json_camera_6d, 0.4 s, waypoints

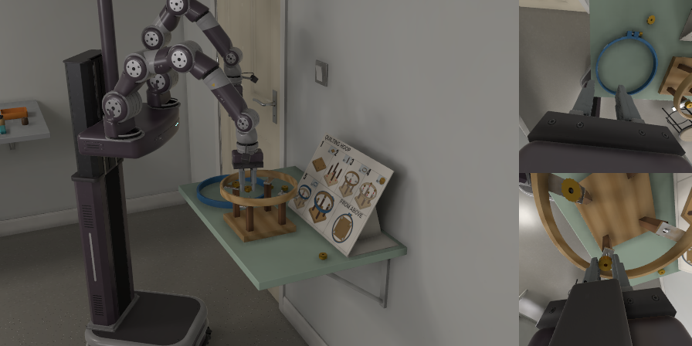R -38 45 2036, 0 93 37, 99 -6 13, 25. L -99 -223 2428, 0 93 36, 29 35 -89, 39. Base. Camera 972, -1 -93 -37
{"right": {"position": [-0.038, 0.045, 2.036], "rotation": [-0.146, -0.368, 0.918, 0.989, -0.058, 0.134], "gripper": 0.025}, "left": {"position": [-0.099, -0.223, 2.428], "rotation": [0.958, -0.101, 0.269, 0.287, 0.350, -0.892], "gripper": 0.039}, "base": [0.000, 0.000, 0.000]}

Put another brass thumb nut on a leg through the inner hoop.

{"right": {"position": [-0.038, 0.046, 2.037], "rotation": [-0.145, -0.369, 0.918, 0.989, -0.061, 0.132], "gripper": 0.000}, "left": {"position": [-0.100, -0.223, 2.427], "rotation": [0.958, -0.102, 0.268, 0.287, 0.348, -0.893], "gripper": 0.039}, "base": [0.000, 0.000, 0.000]}
